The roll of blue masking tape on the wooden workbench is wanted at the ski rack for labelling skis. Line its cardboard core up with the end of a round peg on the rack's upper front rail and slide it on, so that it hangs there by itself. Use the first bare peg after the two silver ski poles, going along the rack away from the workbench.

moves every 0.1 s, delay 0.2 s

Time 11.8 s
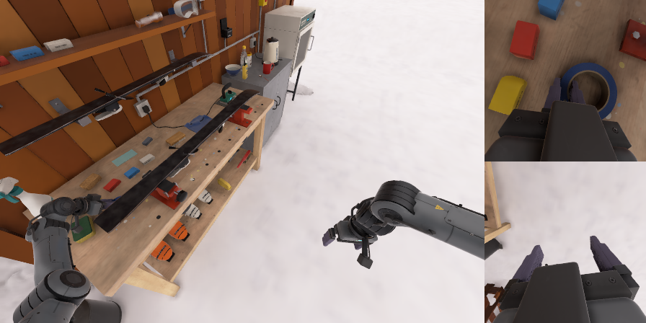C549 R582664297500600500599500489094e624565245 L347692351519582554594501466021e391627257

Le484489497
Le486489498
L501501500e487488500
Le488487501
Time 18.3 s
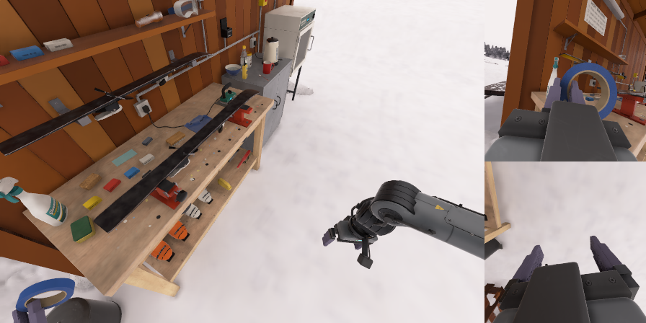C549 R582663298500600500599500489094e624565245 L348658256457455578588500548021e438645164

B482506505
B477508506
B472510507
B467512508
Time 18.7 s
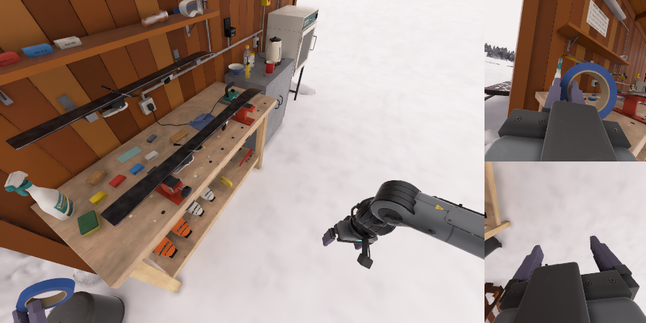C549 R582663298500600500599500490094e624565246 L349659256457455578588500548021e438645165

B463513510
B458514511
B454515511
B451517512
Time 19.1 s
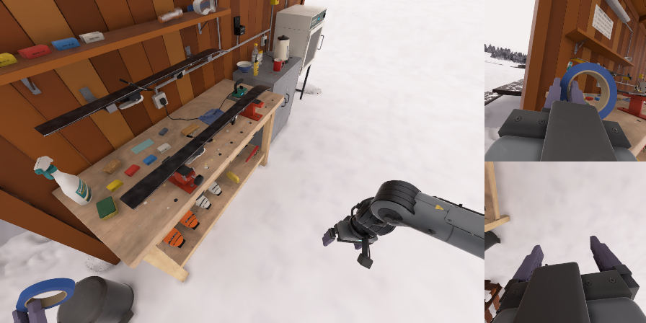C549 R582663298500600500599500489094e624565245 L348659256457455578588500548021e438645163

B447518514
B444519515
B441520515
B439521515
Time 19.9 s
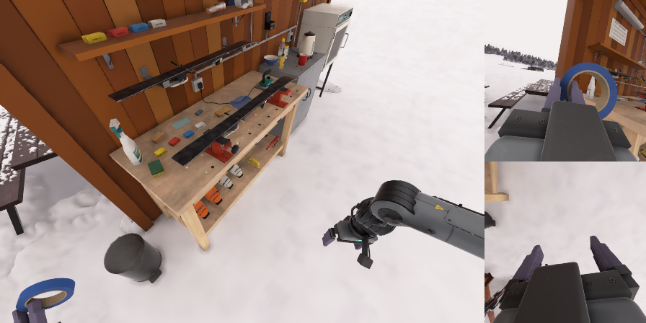C549 R582663298500600500599500489094e626565248 L348658256457455578588500548021e439645167

B432523518
B432523518
B432523517
B432522517
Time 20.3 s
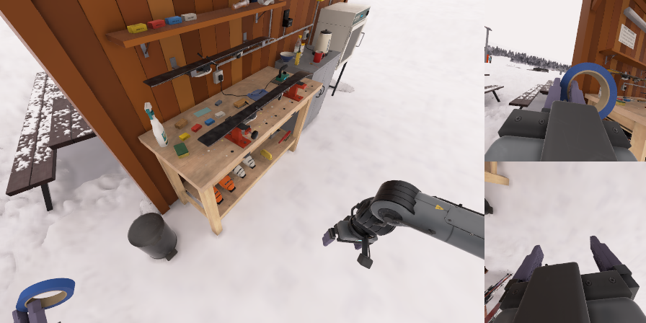C549 R582663297500600500599500489094e626565248 L348658256457455578588500548021e439645168

B433522517
B435522517
B437521516
B439521516
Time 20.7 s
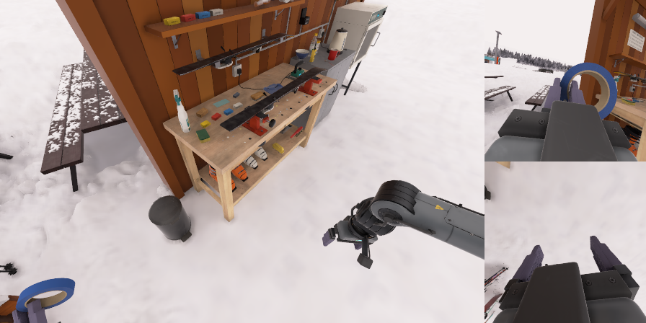C549 R582663297500600500599500489094e624565245 L348659256457455578588500548021e438645164

R501500500 B442520515
B445519514
B448518513
B451516513
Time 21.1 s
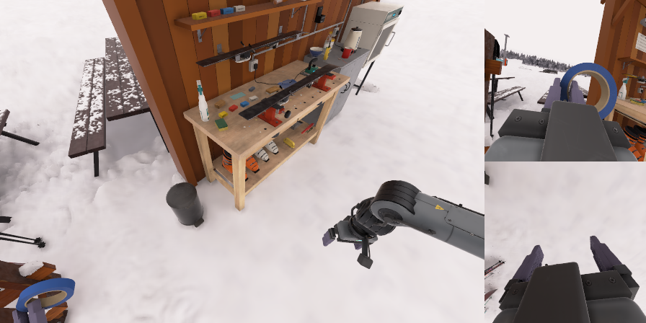C549 R582663297500600500599500489094e626565247 L348658256457455578588500548021e439645167

B455515512
B459514510
B464513509
B468511508
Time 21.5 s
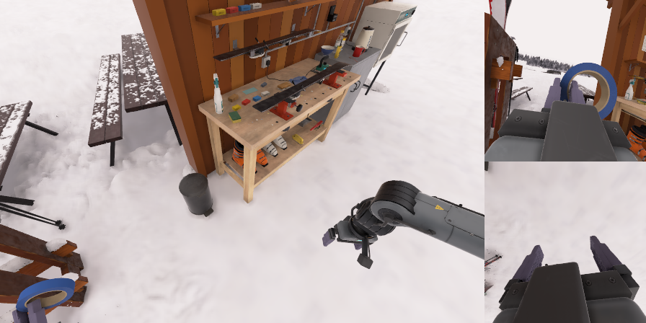C549 R582663297500600500599500489094e624565245 L348658256457455578588500548021e438645164

B473509507
B478508506
B483506504
B488504503
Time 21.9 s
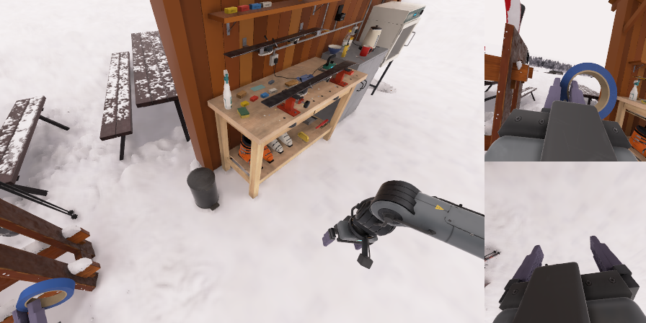C549 R582663297500600500599500489094e624565245 L348659256457455579588500548021e438645164

B494502502
B498501501
B498504500
B496509501
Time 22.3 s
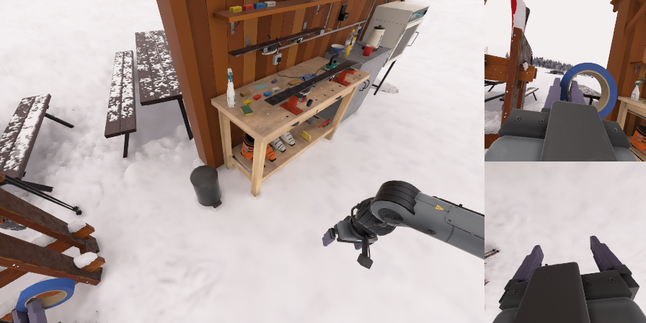C549 R582663297500600500599500489094e624565245 L348658256457455578588500548021e438645163

B494514502
B491519503
B488523504
B486528504
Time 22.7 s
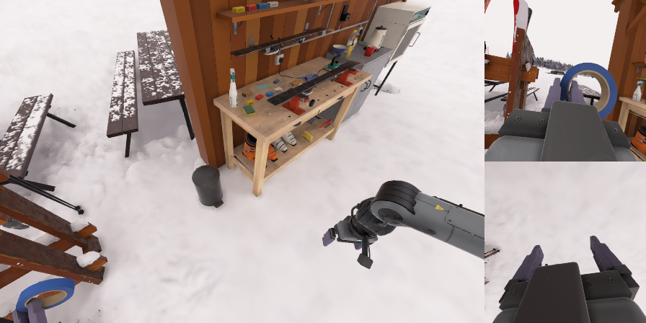C549 R582663297500600500599500489094e624565245 L349659256457455578588500548021e438645163

B484533505
B482537505
B480540506
B478544507
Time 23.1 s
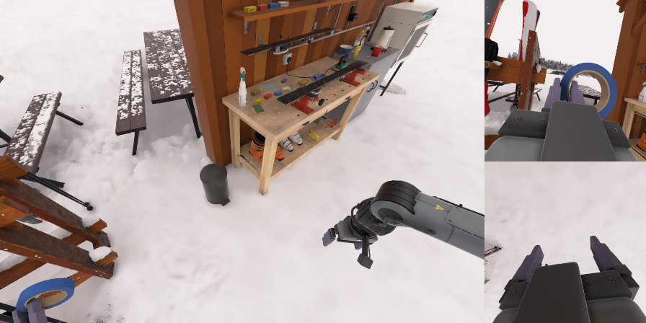C549 R582663297500600500599500490094e624565245 L349659256457455578588500548021e438646163

B477548508
B475551508
B474554508
B472557508
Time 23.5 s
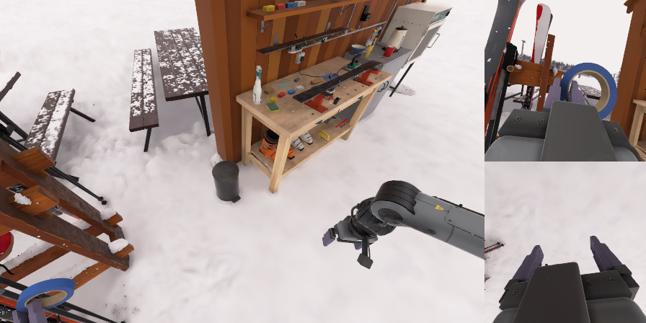C549 R582663297500600500599500490094e624565245 L348658256457455578588500548021e438645163

B471559509
B470560509
B470562509
B469563510
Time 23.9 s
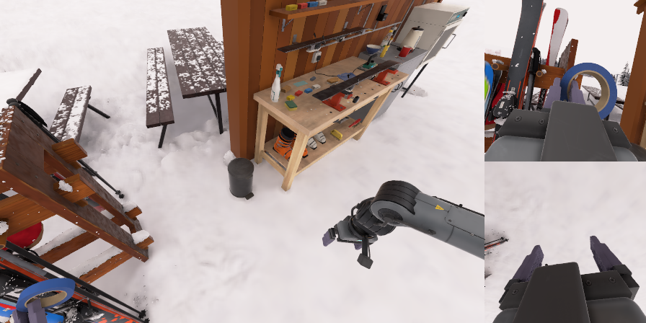C549 R582663297500600500599500489094e624565245 L348658256457455578588500548021e438645163

B468564510
B468565510
B468565510
B468565510
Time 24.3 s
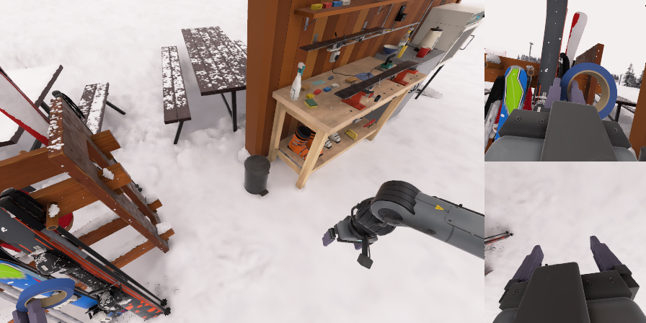C549 R582663297500600500599500489094e624565245 L348658256457455578588500548021e438645164

B468564510
B469563509
B470561509
B471559509
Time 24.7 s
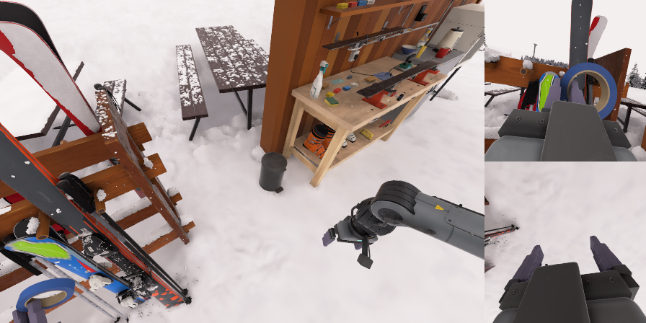C549 R582663297500600500599500489094e624565245 L348658256457455578588500548021e438645164

B472557509
B473555508
B475552508
B476549508
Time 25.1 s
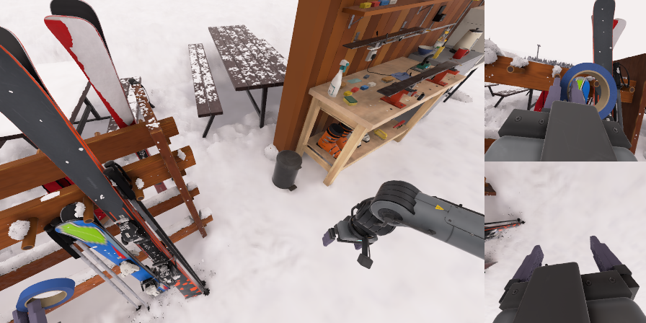C549 R582663297500600500599500489094e624565245 L348658256457455578588500548021e438645164

B478546507
B480542506
B482538506
B483534505
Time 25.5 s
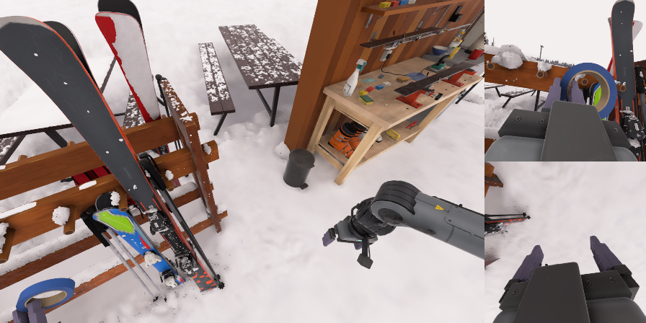C549 R582663297500600500599500489094e624565245 L348658256457455578588500548021e438645164

B485529504
B488524504
B491520503
B493515502
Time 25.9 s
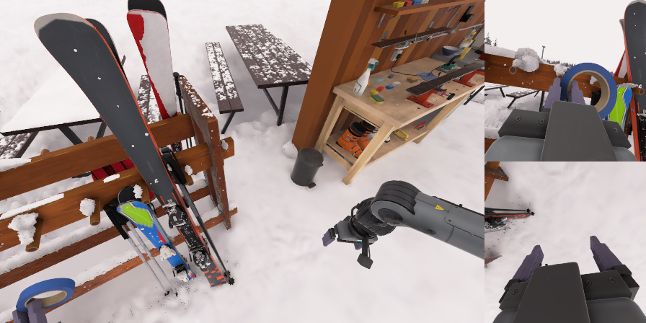C549 R582664297500600500599500489094e624565245 L348658256457455578588500548021e438645164

B495510502
B497505501
hold
hold
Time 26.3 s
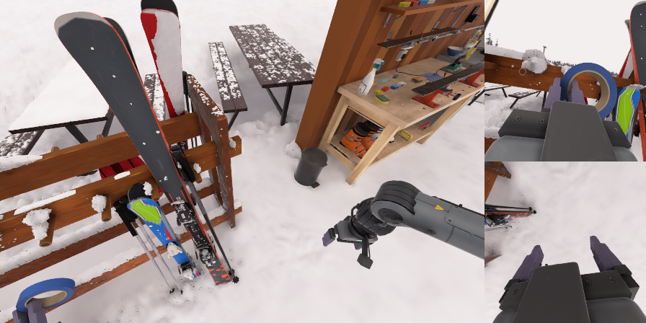C549 R582663297500600500599500489094e624565245 L348658256457455578588500548021e438645164

hold
hold
hold
L496499504501500500500
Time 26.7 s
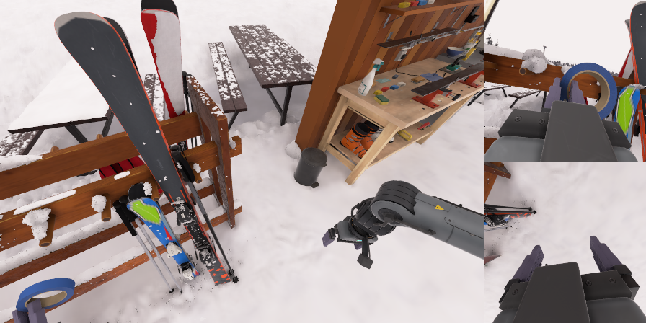C549 R582663297500600500599500489094e624565245 L348658256457455578588500548021e438645163

L492497510502500501500
L485495518504501502500
L478493524505501502500
L475492527505500503500
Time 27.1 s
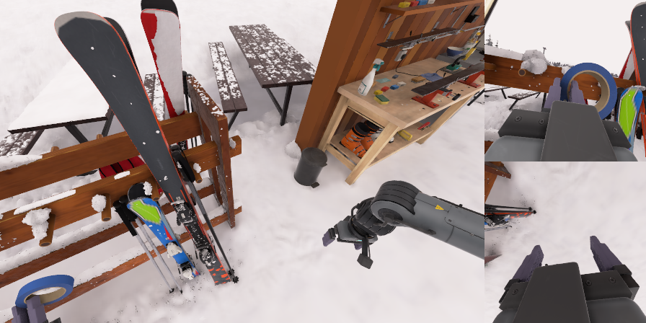C549 R582663297500600500599500489094e624565245 L346658259458453578588500548021e436647165

L474492529506500503500
L475493529506501503500
L476493529505501503500
L479495526505500502500
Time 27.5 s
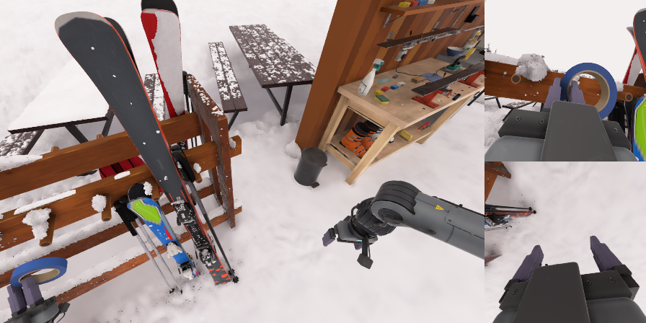C549 R582663297500600500599500489094e624565245 L334654273462443573589500546021e421653181

L483497524505500502500
L487499522504500502500
L488500521503500501500
L489500521503500501500
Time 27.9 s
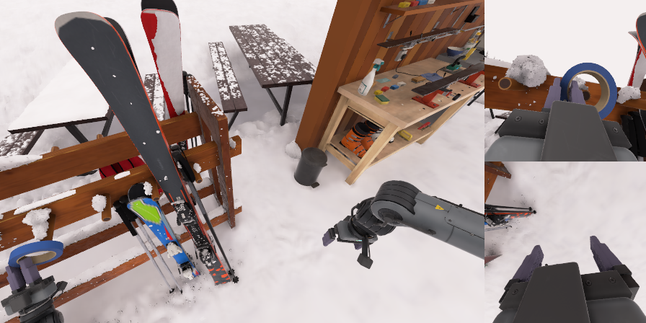C549 R582663297500600500599500489094e624565245 L326653283464437569589500546021e413654191

L489500522503500502500
L488500522503500502500
L488500520503500501500
L491502516503500501500
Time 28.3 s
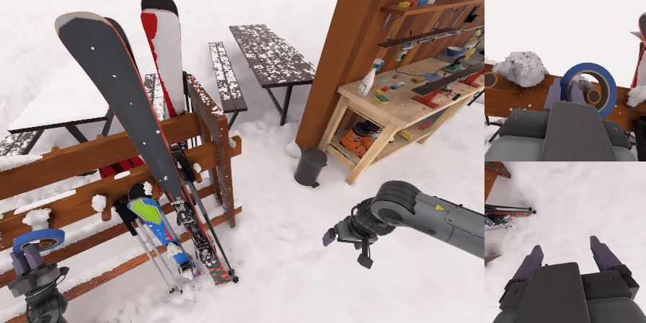C549 R582663297500600500599500489094e624565245 L321653294466432566589500546021e403652206

L493504512
L495506508501500500500
L498507504
L499506502
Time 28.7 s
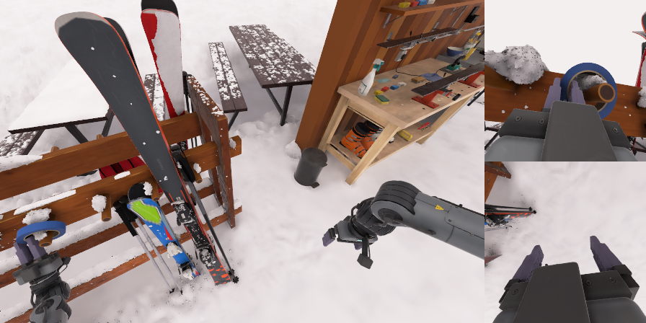C549 R582663297500600500599500489094e624565245 L317655299467430563589500546021e398650215

L500504501
hold
L500502500
hold
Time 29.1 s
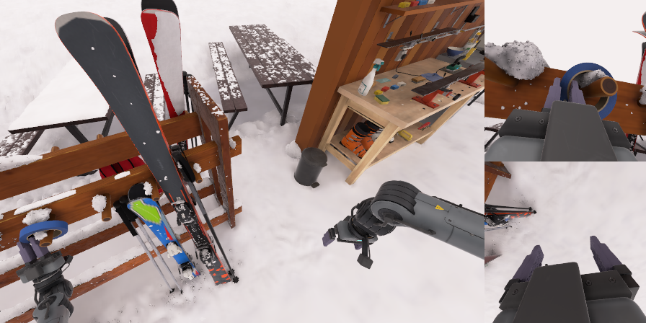C549 R582663297500600500599500489094e624565245 L317656300467430563589499546021e397649217

hold
L500501500
L500501500499500500517
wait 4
L500500500
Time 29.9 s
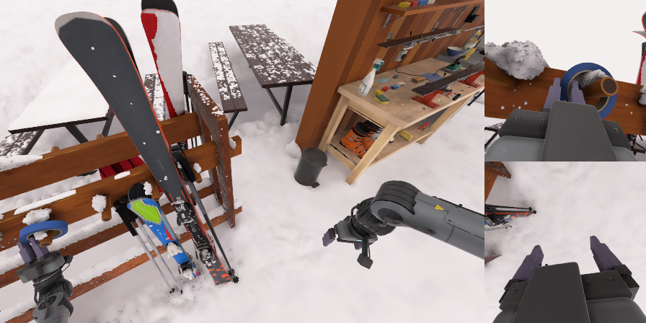C549 R582663297500600500599500489094e624565245 L317656300467430563589499545029e397649217

hold
L501501498
L503503495
L505506490
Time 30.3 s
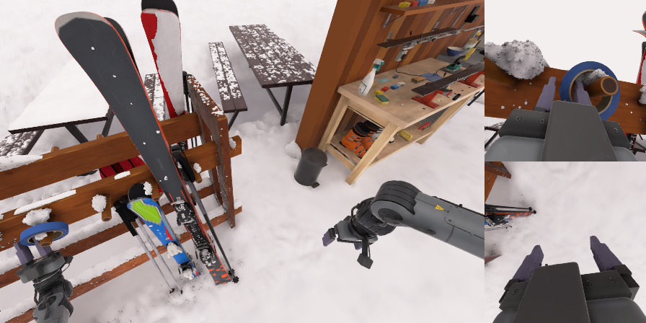C549 R582663297500600500599500489094e624565245 L317656300467430564589500546038e397649217

L506509487
L507511484
L508513482
L510517478
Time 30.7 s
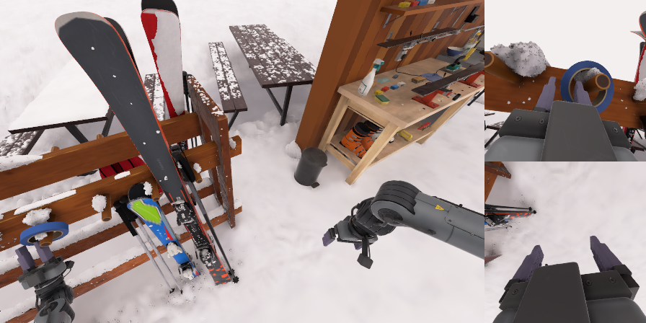C549 R582663297500600500599500489094e624565245 L320660294467430564589500546038e399650213

L512521474499500500517
L514521470497500499500
L515520466494500497540
L517516464492500495540
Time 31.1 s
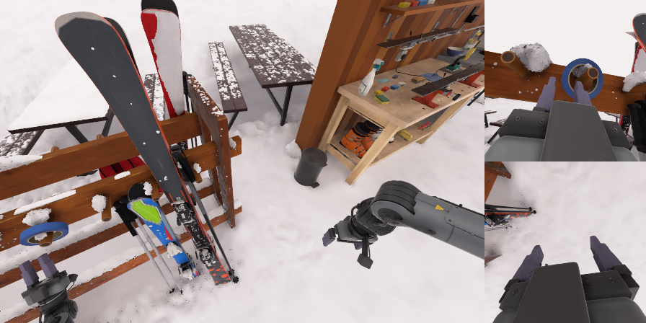C549 R582663297500600500599500489094e624565245 L324667285467431565589500546038e402652208

L517512466490500495540
L513508474492500496500
L507505483495500498500
L503502493498500499500
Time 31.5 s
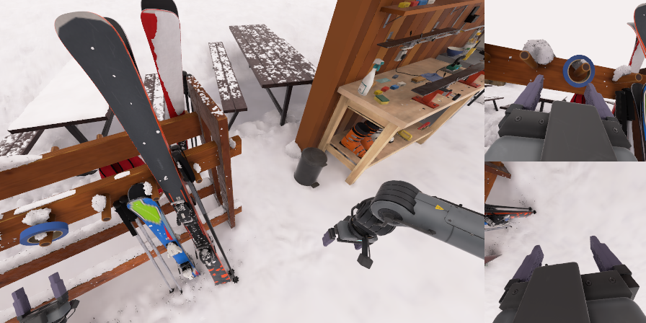C549 R582663297500600500599500489094e624565245 L332674268462444573589500546094e414653187

hold
hold
hold
hold
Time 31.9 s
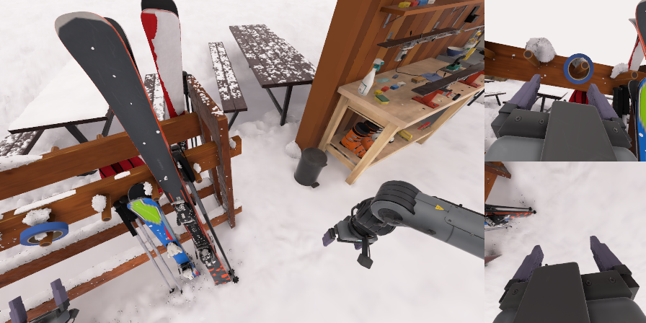C549 R582663297500600500599500489094e624565245 L333675266461445574589500546094e415653185

hold
hold
hold
hold
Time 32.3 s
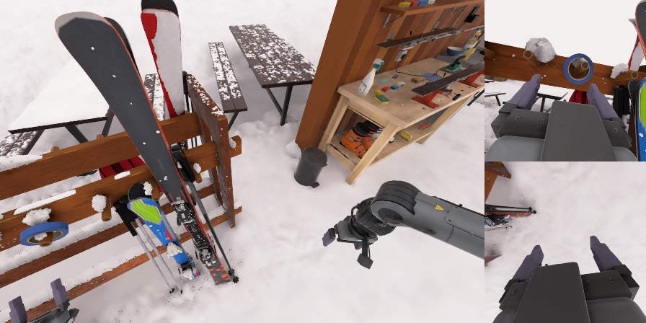C549 R582663297500600500599500489094e624565245 L333675267462445574589500546094e415653185

hold
hold
hold
hold
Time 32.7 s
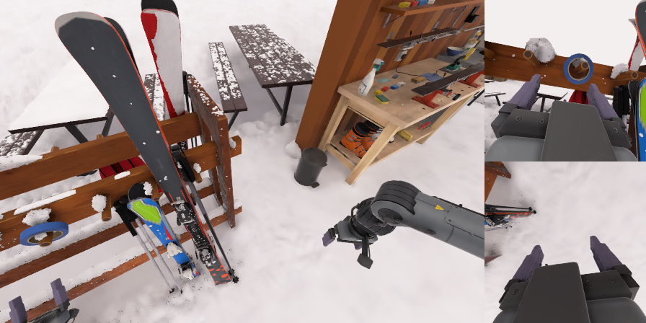C549 R582663297500600500599500489094e624565245 L333675267462445574589500546094e415653185

done
